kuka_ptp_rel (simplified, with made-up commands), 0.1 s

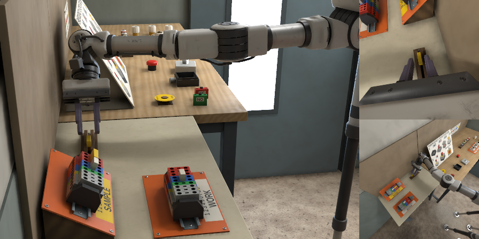R joints -21 89 95 38 128 101 -108, 930 185 51, -6 68 -73, 100 8 0, 28. Torso joints 684. Base. Camera 811 1336 539, -8 -92 -38, -100 8 1

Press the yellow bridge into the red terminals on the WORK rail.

PTP_REL {A1 -0.28, A2 -0.36, A3 0.15, A4 -0.03, A5 0.12, A6 -0.47, A7 -0.02}
